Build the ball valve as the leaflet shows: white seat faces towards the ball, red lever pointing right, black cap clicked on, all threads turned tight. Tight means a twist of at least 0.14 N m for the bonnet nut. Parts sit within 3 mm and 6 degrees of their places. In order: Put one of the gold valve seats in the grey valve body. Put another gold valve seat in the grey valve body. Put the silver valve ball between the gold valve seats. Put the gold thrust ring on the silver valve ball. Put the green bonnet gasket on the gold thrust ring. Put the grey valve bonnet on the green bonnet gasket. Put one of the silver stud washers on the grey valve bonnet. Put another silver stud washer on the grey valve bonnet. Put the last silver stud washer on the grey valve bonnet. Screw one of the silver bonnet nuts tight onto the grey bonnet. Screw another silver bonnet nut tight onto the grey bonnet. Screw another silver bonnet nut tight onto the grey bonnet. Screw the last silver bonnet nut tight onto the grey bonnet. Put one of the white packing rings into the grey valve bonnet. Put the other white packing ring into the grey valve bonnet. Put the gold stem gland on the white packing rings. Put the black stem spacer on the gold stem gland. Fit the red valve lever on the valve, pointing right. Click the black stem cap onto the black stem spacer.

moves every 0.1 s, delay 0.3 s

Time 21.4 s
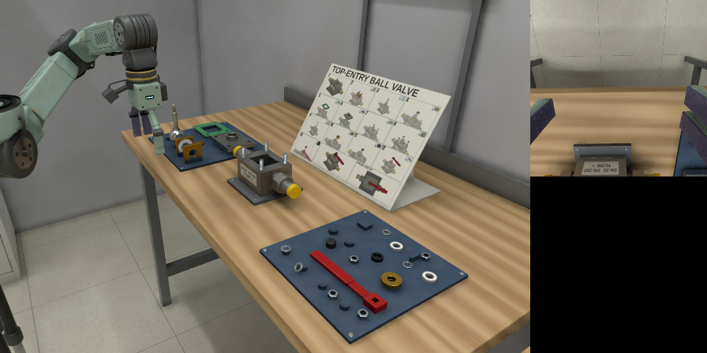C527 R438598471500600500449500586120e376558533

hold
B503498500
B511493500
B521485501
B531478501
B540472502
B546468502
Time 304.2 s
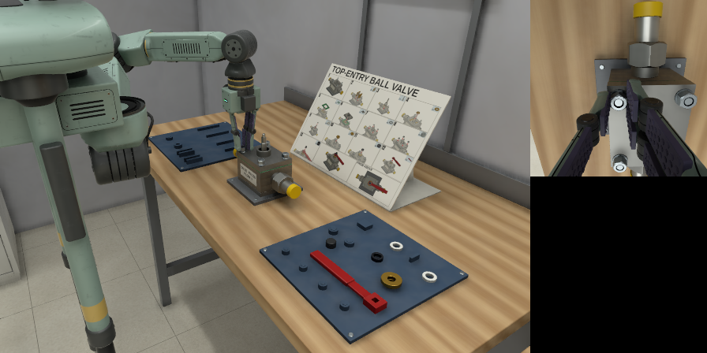C527 R488610503500600500586500551016e401559526

R501500500500555500500
R501500500500559500500e508515506
R502500499500560500500e502500500
R502500499500559500500e502501501
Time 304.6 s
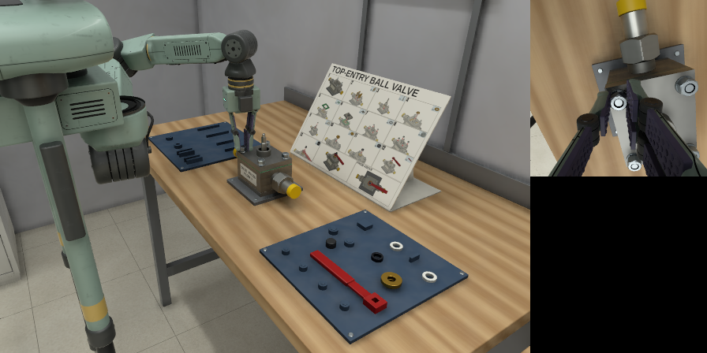C527 R488610503500600500598500522016e403564529

R501500499500558500500e502501501
R501500499500558500500e501499500
R501500498500559500500e501499500
R501500498500560500500e501500500
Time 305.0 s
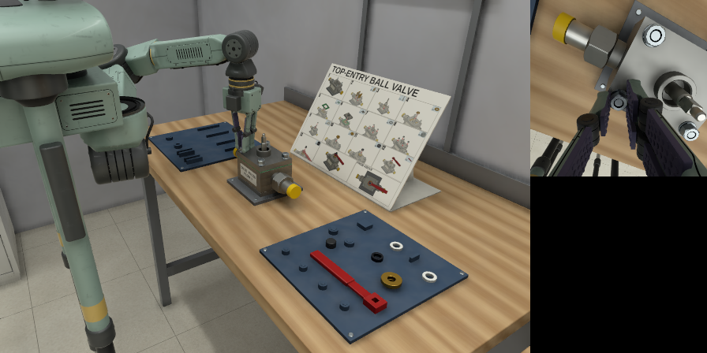C527 R489610503500600500578500438016e405568531

R501500498500558500500e500496499
R501500498500558500500e502502501
R500500498500560500500e501503501
R500500498500559500500e500498499
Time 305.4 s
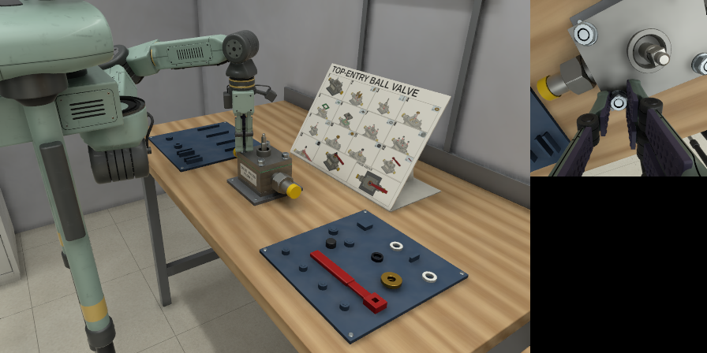C527 R489611502500600500501500400016e405568531

R500500498500558500500e499499500
R499500498500559500500e499501500
R499500498500559500500e498498499
R499500498500560500500e498498499
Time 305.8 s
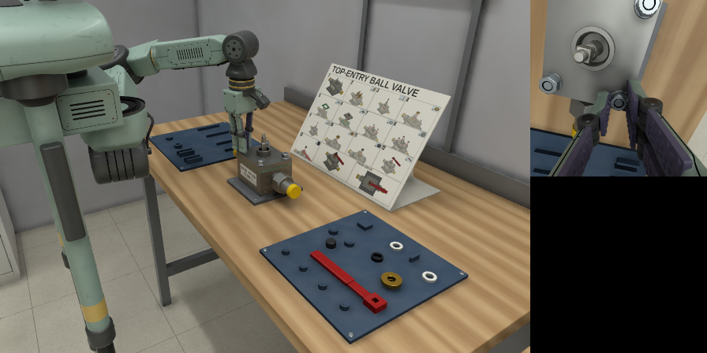C527 R489611502500600500424500435016e405567531

R499500499499558500500e500502500
R499500499499559501500e500503501
R499500499500550501500e501502501
R499500499500540500500e501501500
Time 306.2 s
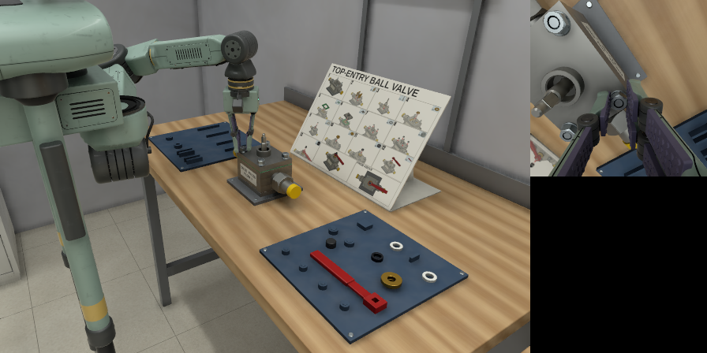C527 R489611502501600501402500518016e405567531

R499500499500531500500e499496498
R499500499500525500500
R500500499500520500500e501504502
R500500499500517500500
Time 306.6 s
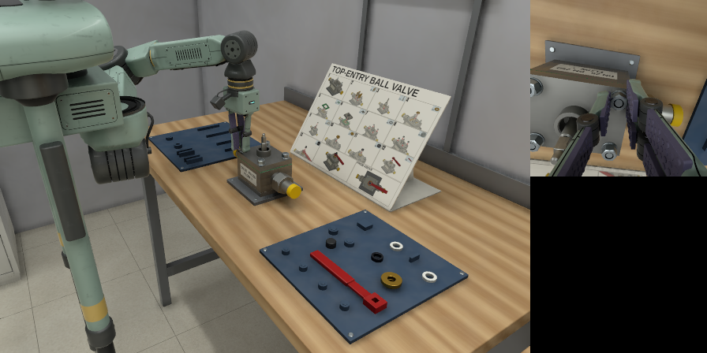C527 R488611502500600500440500580016e405568531

R500500499500515500500
R500500499500515500500
R500500499500510500500
R500500499500504500500
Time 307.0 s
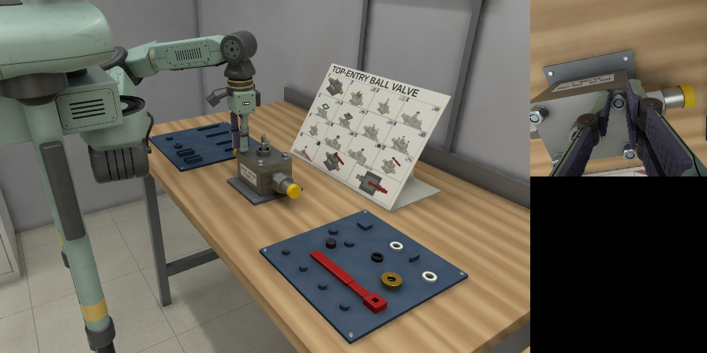C527 R488611502500600500468500595016e405569531

R500500500500498500500
hold
hold
hold
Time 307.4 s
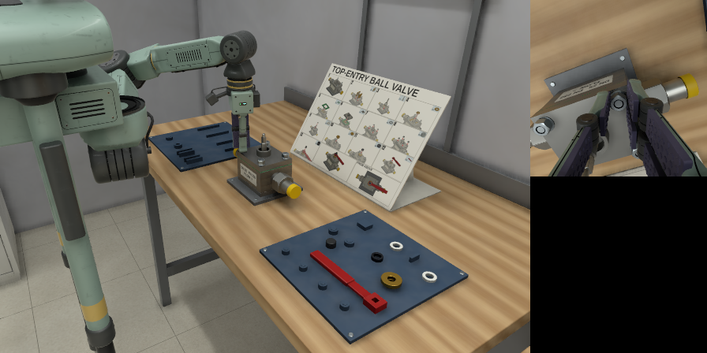C527 R488611502500600500481500598017e405571532

hold
R500500500500500500510
hold
hold
hold
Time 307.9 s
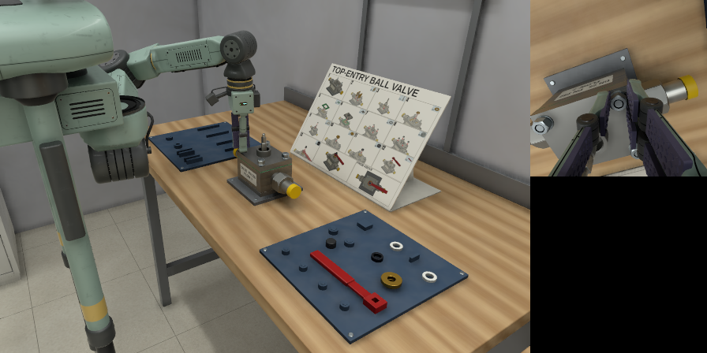C527 R488611502500600500479500598016e405571532

hold
hold
R500492500500499500500
R501485498500496500507
R504484492500485500500
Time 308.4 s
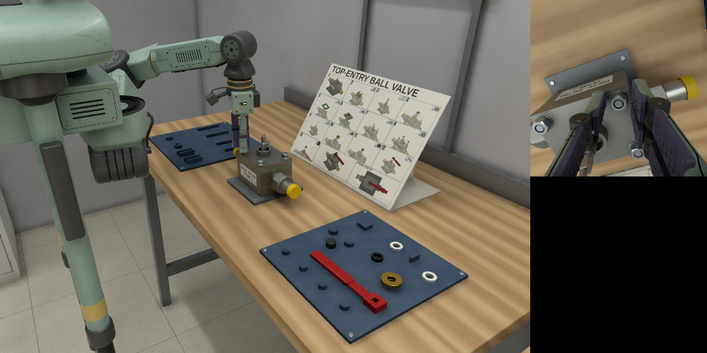C527 R488611502500600500479500598027e405571532

R509487485500472500500
R514490477500461500500e513462489
R518495471500454500500e522470492
R521498468500452500500e534488500
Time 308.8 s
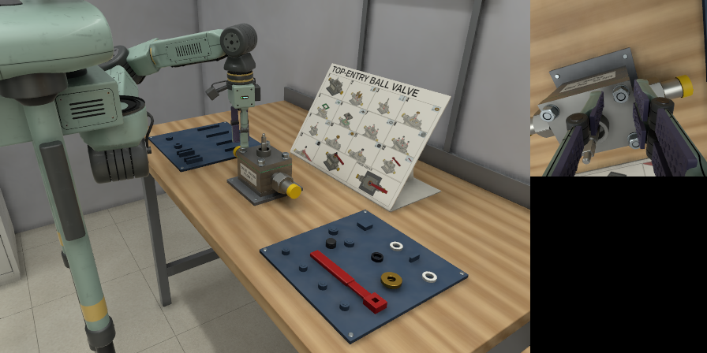C527 R489606501500600500469500595034e406567531

R524501468499452499500e541499504
R526502468499451499500e544502504
R527503468499450499500e547504502
R528504469500451500500e548504499
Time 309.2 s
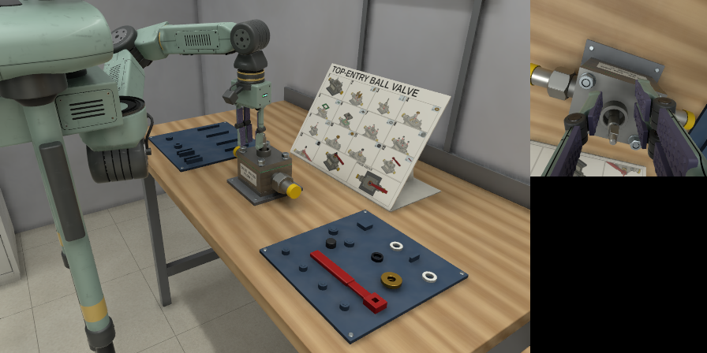C527 R496603489499600501418499557034e417556528

R529504470500451500500e547502495
R530504471500452499500e545504493
R532504471500451499500e544503491
R532505472499451499500e542503488
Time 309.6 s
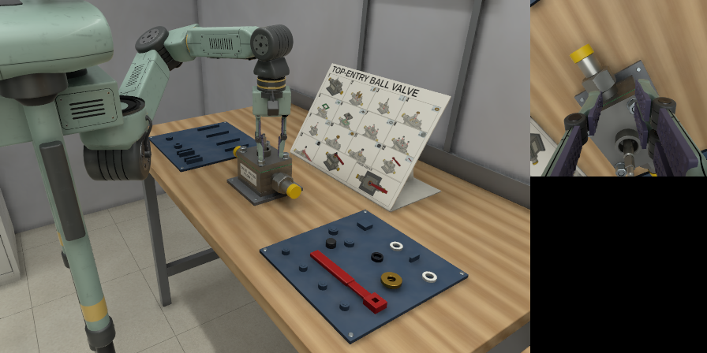C527 R508604475499600501401499487034e437556529

R533506473500450499500e543506486
R533506474500451499500e540504483
R533506475500452499500e537504482
R534506475500451499500e535501479
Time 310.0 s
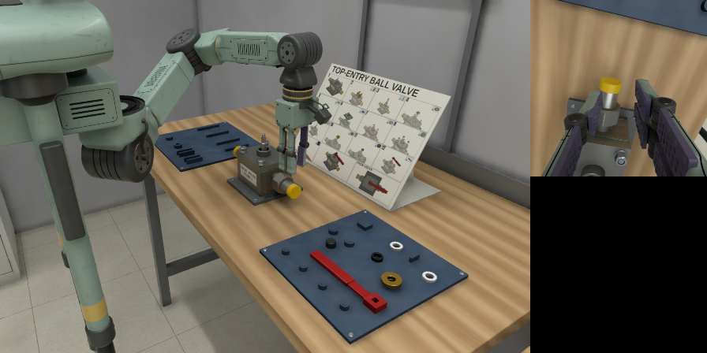C527 R522606463499600500434499425034e457557524

R533507475500452499500e534505479
R534507475500451499500e532502476
R534507476500452499500e531507476
R534507476500451499500e529506475
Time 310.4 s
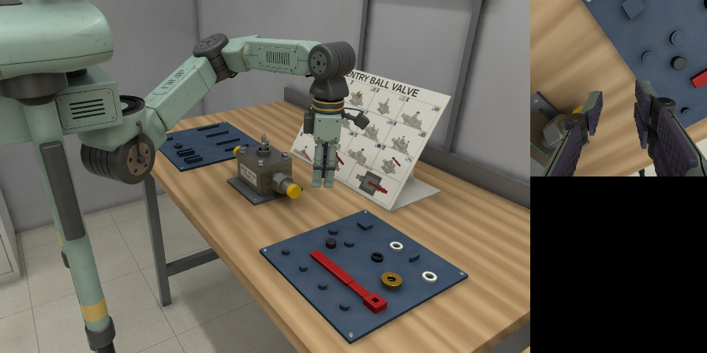C527 R536609452499600500502500400034e474558516

R534509476500451499500e526500472
R533510477500451499500e523496471
R532511477500451499500e524505472
R531514478500451499500e524514474
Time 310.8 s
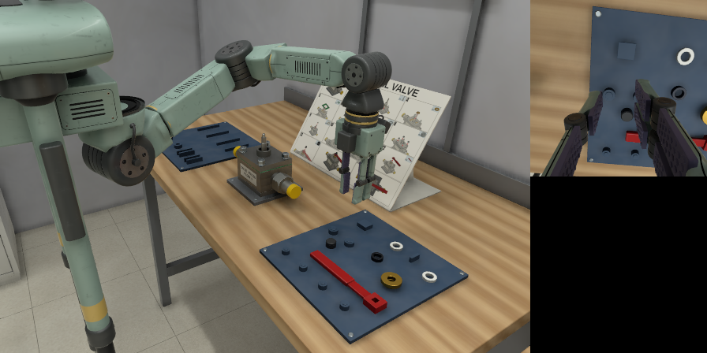C527 R551612440499600500568501427034e489561505

R528519481500454499500
R519521487500464499500
R511520492500475499500
R505517498500487499500
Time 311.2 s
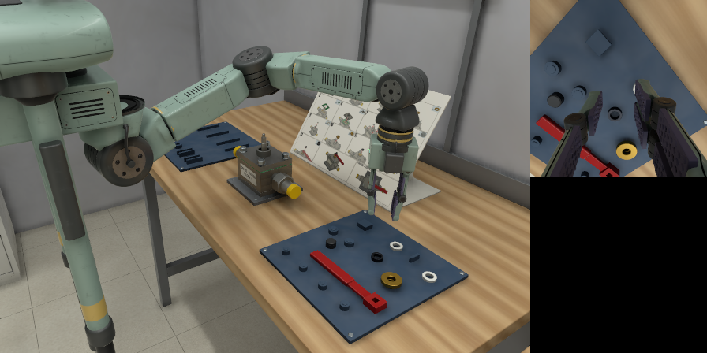C527 R565617430499600500600501491034e500563492

R501514500
R500509501499499500500
hold
R500500500
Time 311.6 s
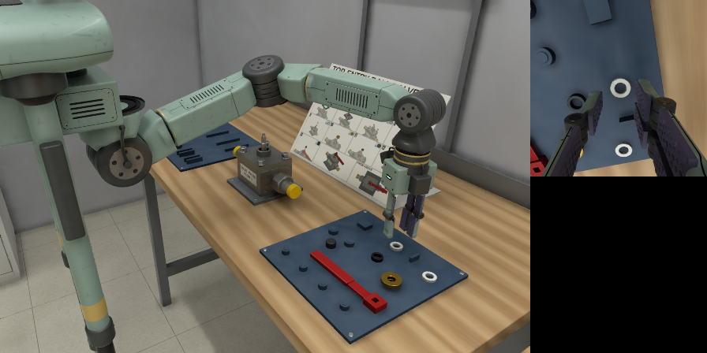C527 R571626426500600500595500531034e504566486

hold
hold
hold
R501505501501497500500
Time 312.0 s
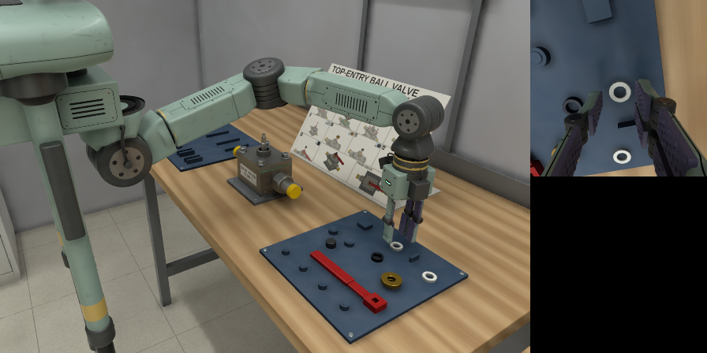C527 R571628426500600500595501531034e504567487

R502509501501495500500
R501511501500496500500
R500509500
R500506500
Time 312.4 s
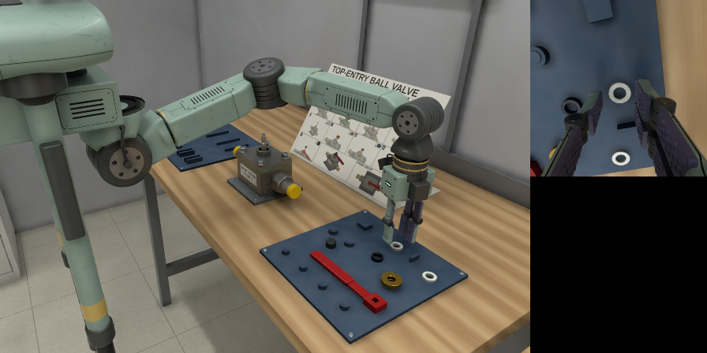C527 R571629426500600500594500534034e504567487

R500504500
hold
hold
R500500500500500500489
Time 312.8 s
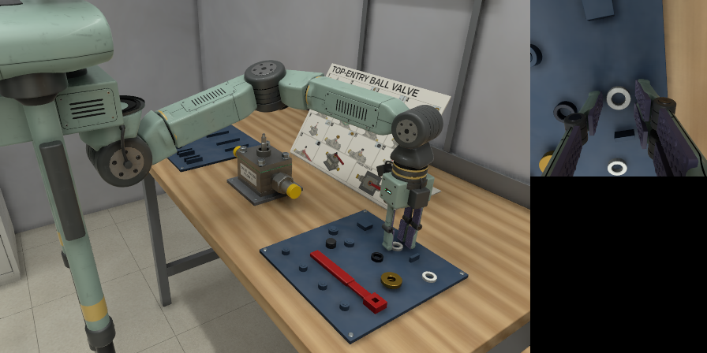C527 R571633427500600500593500536034e505569487

hold
hold
hold
hold
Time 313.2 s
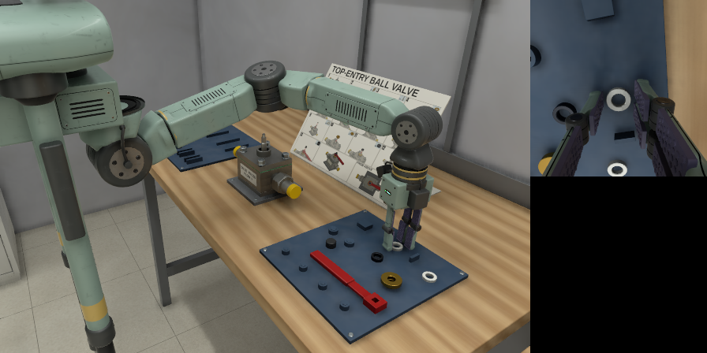C527 R571633427500600500593500536029e505569487

hold
R499490501
R497478503
R490469510
R482466519
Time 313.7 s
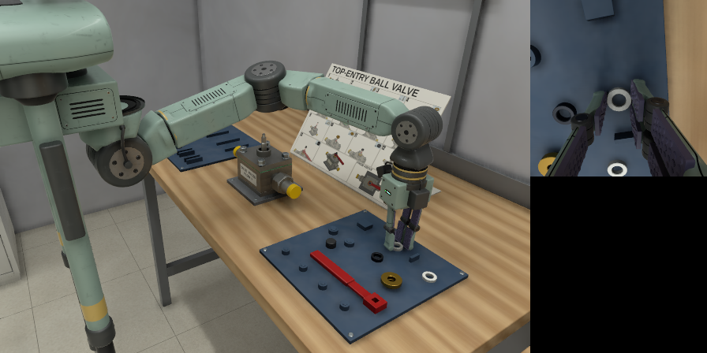C527 R571633427500600500593500536024e505569487

R472466529
R465469536500500500500
R461473540e461486538
R459476542e458489537
